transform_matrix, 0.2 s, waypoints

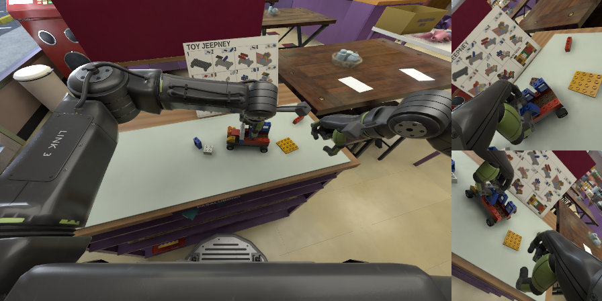R 401 -298 113, 0 -1 -100, 96 26 0, 19, tips 17 23 106, 17 71 107, 6 44 74, -10 40 66, -21 39 60. L 476 -99 98, 2 0 -100, -100 9 -2, 4, tips 18 -33 106, 18 -59 107, 7 -46 63, -10 -43 56, -22 -42 51. Base. Head 0 52. Camera 96 -3 477, 61 0 -79, 0 -100 0
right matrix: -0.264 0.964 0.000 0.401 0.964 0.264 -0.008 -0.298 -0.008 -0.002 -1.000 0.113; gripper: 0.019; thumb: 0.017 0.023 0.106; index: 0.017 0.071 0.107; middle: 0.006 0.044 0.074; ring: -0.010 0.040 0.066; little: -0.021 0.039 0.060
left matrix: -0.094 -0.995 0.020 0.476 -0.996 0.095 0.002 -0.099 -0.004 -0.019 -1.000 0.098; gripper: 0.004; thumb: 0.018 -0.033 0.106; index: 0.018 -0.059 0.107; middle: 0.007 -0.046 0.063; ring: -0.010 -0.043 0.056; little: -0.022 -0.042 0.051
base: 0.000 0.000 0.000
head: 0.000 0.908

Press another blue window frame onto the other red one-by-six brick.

right matrix: -0.264 0.964 0.000 0.401 0.964 0.264 -0.009 -0.298 -0.009 -0.002 -1.000 0.113; gripper: 0.020
left matrix: -0.084 -0.996 0.018 0.476 -0.996 0.084 -0.001 -0.098 -0.001 -0.018 -1.000 0.091; gripper: 0.000; thumb: 0.018 -0.039 0.104; index: 0.019 -0.054 0.105; ring: -0.011 -0.043 0.056; little: -0.022 -0.042 0.052
